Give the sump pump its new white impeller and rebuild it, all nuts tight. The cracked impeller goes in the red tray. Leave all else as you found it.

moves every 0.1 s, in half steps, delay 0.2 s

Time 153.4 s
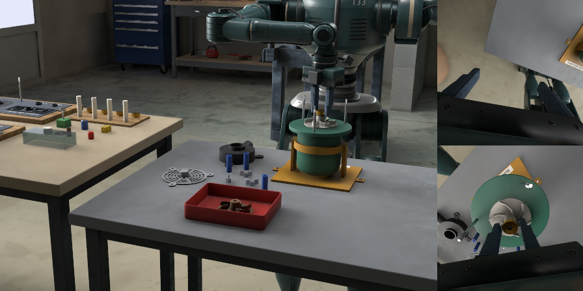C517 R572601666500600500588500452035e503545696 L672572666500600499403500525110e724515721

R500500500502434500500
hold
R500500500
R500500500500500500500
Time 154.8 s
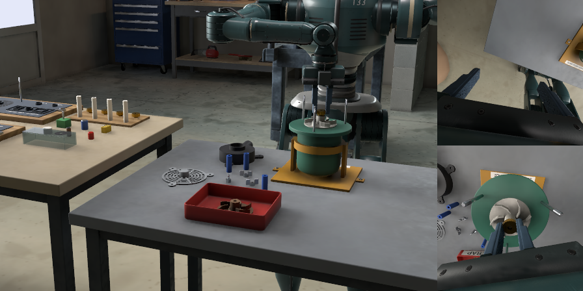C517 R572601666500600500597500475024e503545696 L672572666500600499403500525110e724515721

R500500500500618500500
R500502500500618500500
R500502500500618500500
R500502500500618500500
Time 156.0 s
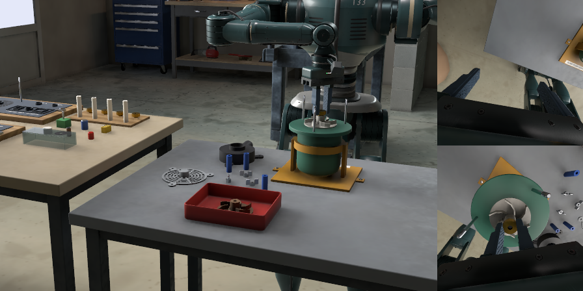C517 R572601666500600500403500476024e503547696 L672572666500600499403500525110e724515721

R500502500500616502500
R500502500500618502500e500502500
R500502500500618502500
R500502500500610502500
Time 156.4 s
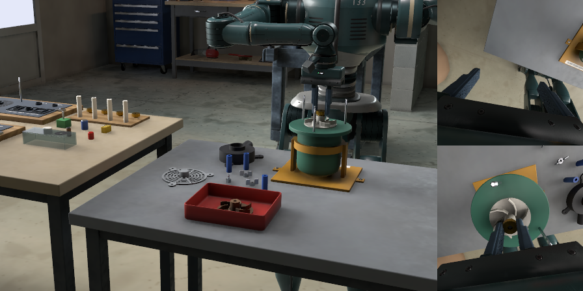C517 R572601666500600500427500569024e503549696 L672572666500600499403500525110e724515721

R500502500500568500500
R500502500500526500500
hold
hold
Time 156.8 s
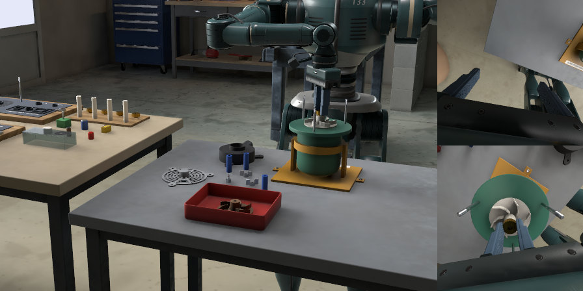C517 R572601666500600500470500595024e503549696 L672572666500600499403500525110e724515721

R500502500500502500540
R500502500500502500540
R500502500500502500540
R500500500500502500532
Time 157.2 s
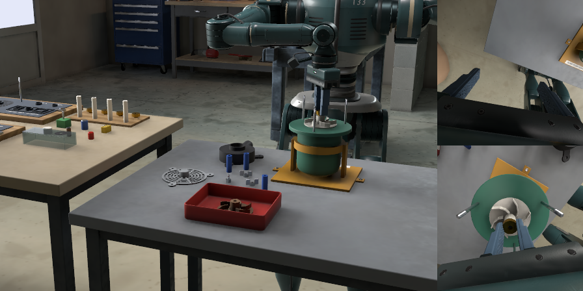C517 R572602666500600500471500596031e503549697 L672572666500600499403500525110e724515721

hold
hold
hold
hold
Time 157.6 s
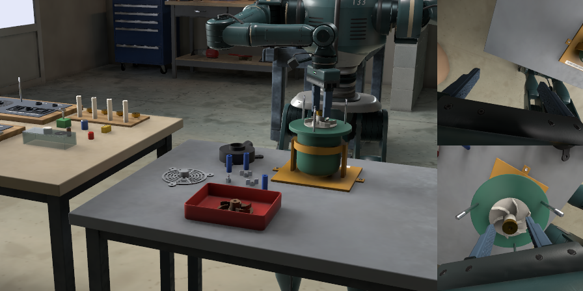C517 R572602667500600500472500596068e503549697 L672572666500600499403500525110e724515721

R500496500
R500480500
R500462500
R500446500
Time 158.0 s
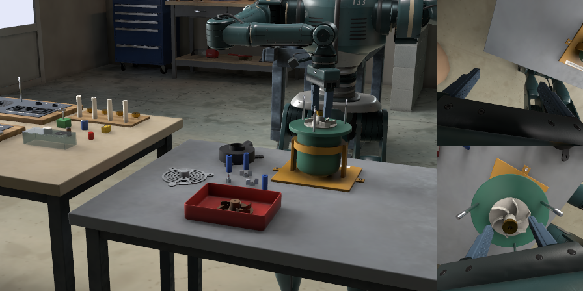C517 R572600667500600500472500596068e503548696 L672572666500600499403500525110e724515721

R496438502500496500500
R476438515500486500500
R452448532500474500500
R433476546500468500500
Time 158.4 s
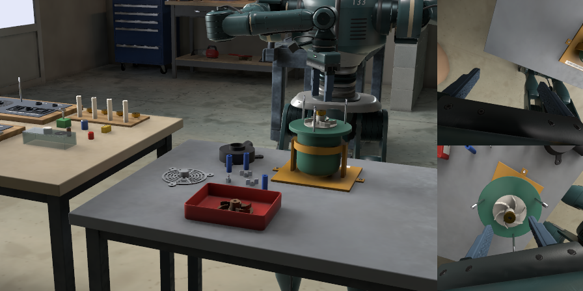C517 R570587668500600500467500595068e501542697 L673572666500600499403500525110e724515721

R422504554500468502500
R420526556502468502500
R422536554502468500500
R424544552500468500500
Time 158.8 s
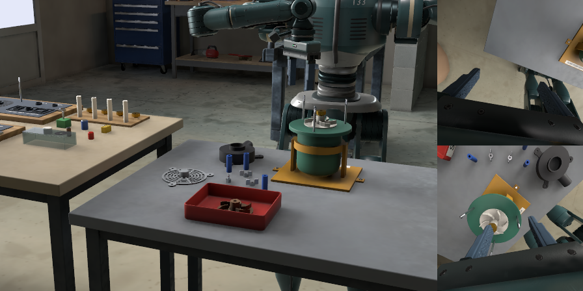C517 R554586678500600500445500584068e486543709 L672572666500600499403500525110e724515721

R428548551500468500500
R430552551502468500500
R431556549502466500500
R435562546500466502500
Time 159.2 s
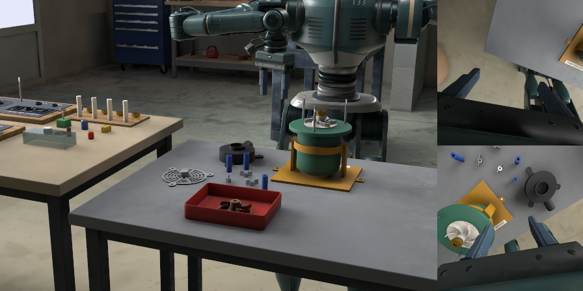C517 R537597689501600500427501568068e473548728 L672572666500600499403500525110e724515721

R439566542500468502500
R442572539500468500500
R448576537500468500500
R457582529500468500500
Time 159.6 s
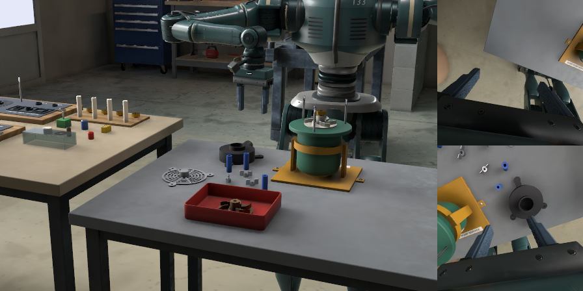C517 R521614699500600500411500545068e466551747 L672572666500600499403500525110e724515721

R468582522500470500500e496506533
R482568514500476500500
R491548505500482500500
R498526502
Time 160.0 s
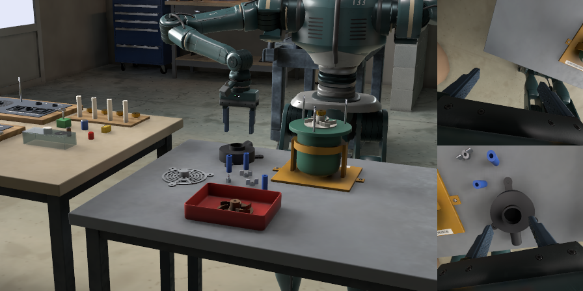C517 R515630704500600500403500526068e465553755 L672572666500600499403500525110e724515721

R500508500
hold
hold
R500512500
R500524500
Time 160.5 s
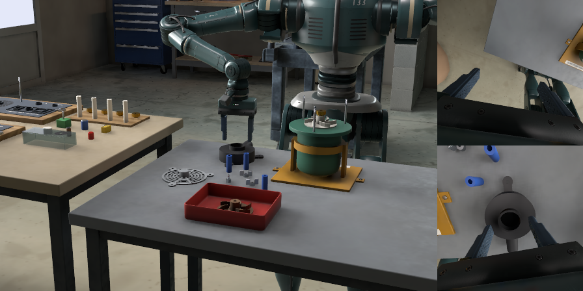C517 R515632704500600500403500524068e465554755 L672572666500600499403500525110e724515721

R500526500
R500520500
R502512500
R500506500
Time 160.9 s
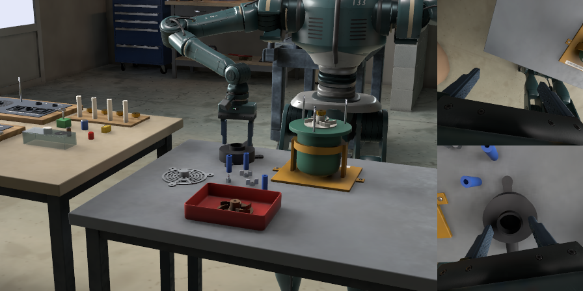C517 R515637704500600500403500524068e466556754 L672572666500600499403500525110e724515721

hold
R500502500
hold
hold
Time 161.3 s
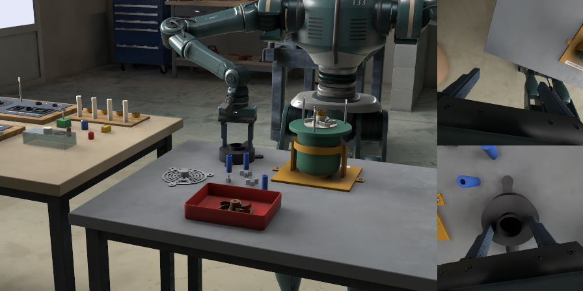C517 R515638704500600500403500524068e466556754 L672572666500600499403500525110e724515721

R500500500500500500460
R500500500500500500460
R500500500500500500460
R500498500500500500460
R500498500500500500490
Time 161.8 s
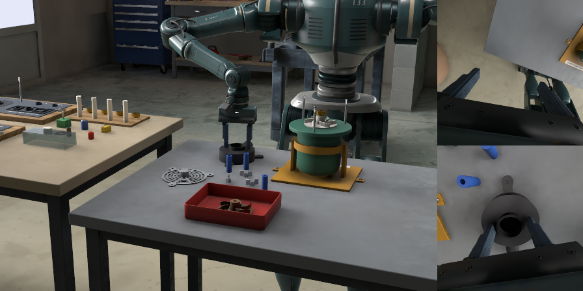C517 R515638704500600500403500524051e466556754 L672572666500600499403500525110e724515721

R500500500500500500490
R500496500500500500490
R500480500
R500458500
R502434498
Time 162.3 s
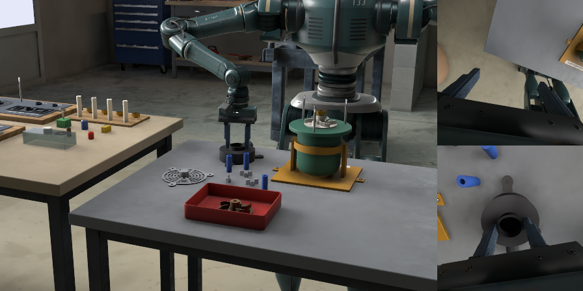C517 R515637704500600500403500524049e466556754 L672572666500600499403500525110e724515721

R504414498
R507400495
R511396491
R518396486e499472478
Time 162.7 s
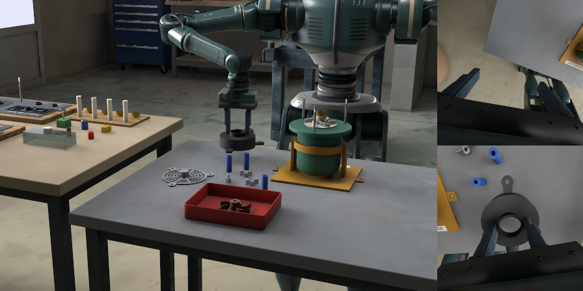C517 R516621703500600500403500524049e465551756 L672572666500600499403500525110e724515721

R526398483e502472464
R535404476e507474443
R543410469500500502500e511474426
R552416462e520472413 Le500504500
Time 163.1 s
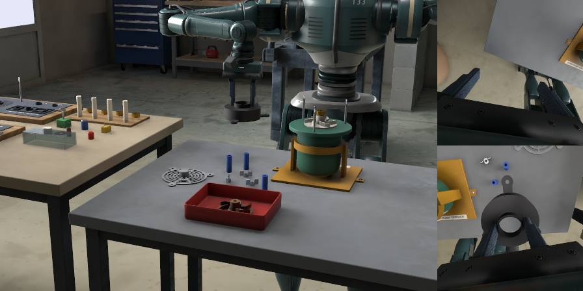C517 R521598700500600500403500524049e465545749 L672572666500600499403500525110e724515721

R561422456e529468406
R569434451
R574446447
R580460444
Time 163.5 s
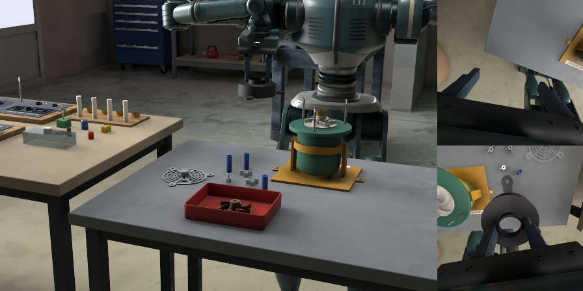C517 R533580692500600500403500523049e472538728 L672572666500600499403500525110e724515721

R586472441
R587488439
R587500439
R583516440
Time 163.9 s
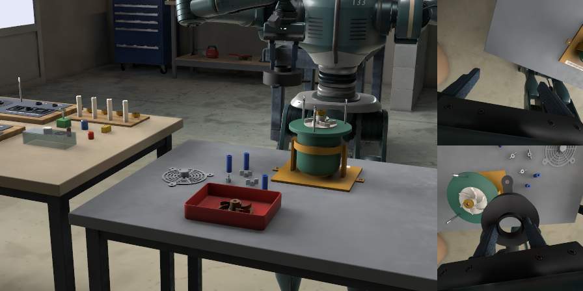C517 R554572678499600501403499524049e488534708 L672572666500600499403500525110e724515721

R578530446498500498500
R556538461
R530538478
R511524491
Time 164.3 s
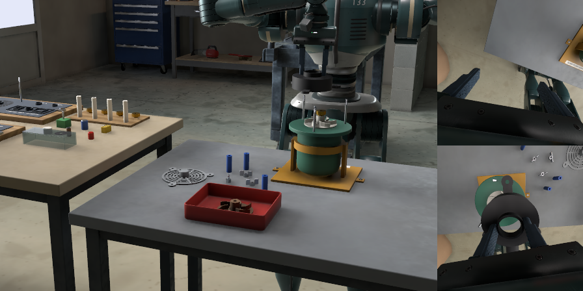C517 R570577668500600500403499524049e503535697 L673572666500600499403500525110e724515721

hold
R500500500
hold
hold
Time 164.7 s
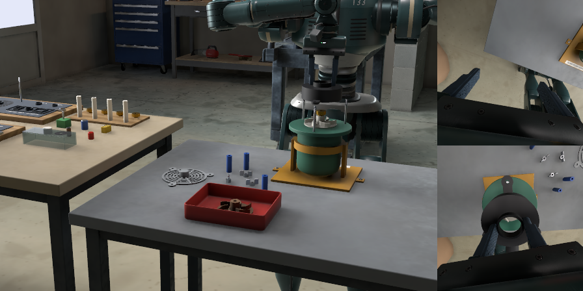C517 R572581666500600500403500524049e504537696 L672572666500600499403500525110e724515721

R500500500
R500504498
R500508498
R500510500
R500512502
R500514500
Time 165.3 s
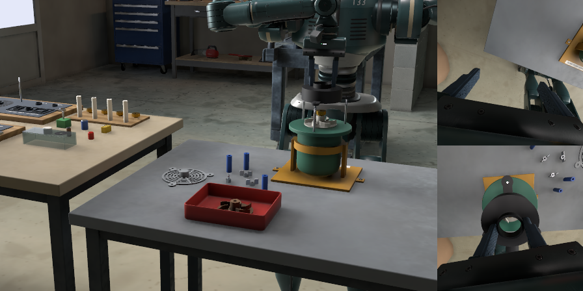C517 R572582666500600500403500524049e504537696 L672572666500600499403500525110e724515721

R500514500500498500500
R500514500500496500500
R500510500500496500500
R500508500
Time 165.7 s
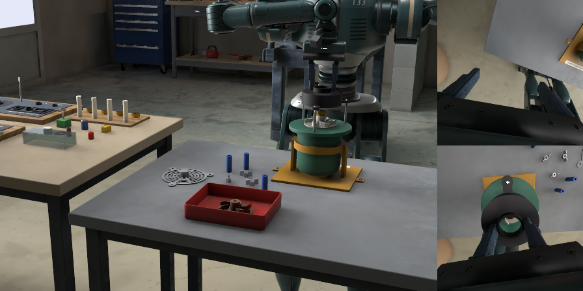C517 R572586666500600500403500522049e504539696 L672572666500600499403500525110e724515721

R500504500500504500500
R500502500500510500500
R500502498500506500500
R500502500500500500500
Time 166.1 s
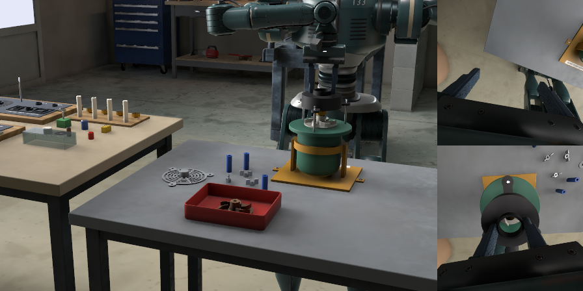C517 R572587666500600500403500524049e504540696 L672572666500600499403500525110e724515721

R500502500500498500500
hold
hold
R500516500
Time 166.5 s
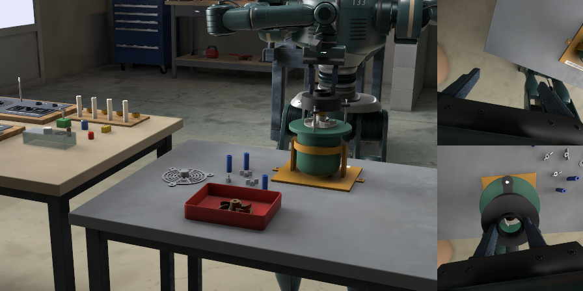C517 R572587666500600500403500523049e504540696 L672572666500600499403500525110e724515721

R500534500
R500542500
R500538500
R500532500
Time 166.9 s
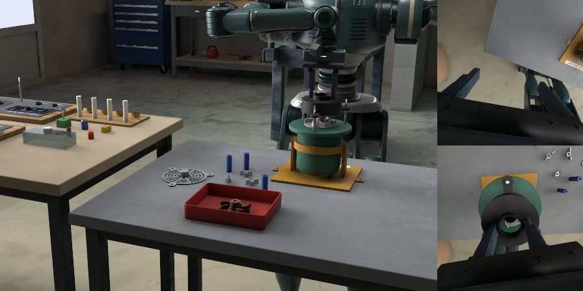C517 R572592666500600500403500523049e503543696 L672572666500600499403500525110e724515721

R500526500
R500518500
R500510500
R500504502
